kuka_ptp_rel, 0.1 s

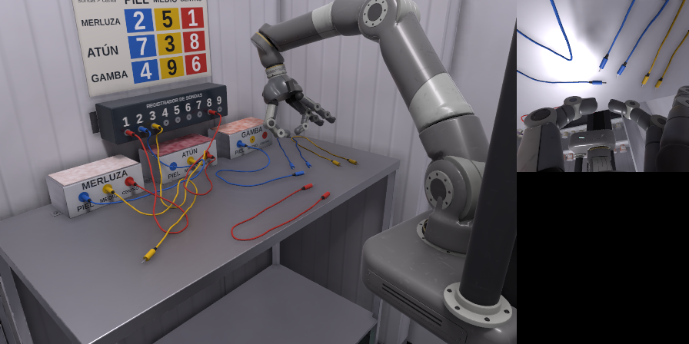R joints 19 40 27 69 -58 118 64, 616 -55 114, -36 -5 -93, -11 -99 10, 16, tips 0 -21 158, 30 123 158, 0 19 160, -30 125 157. Torso joints 680. Base. Camera -266 682 475, 76 -52 -39, -58 -82 -2

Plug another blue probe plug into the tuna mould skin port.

PTP_REL {A1 -0.17, A2 2.78, A3 -1.59, A4 -3.63, A5 0.59, A6 2.93, A7 2.39}
GRIP(16.1)
SET_index({index_x 0.0, index_y 1.0, index_z -1.1})
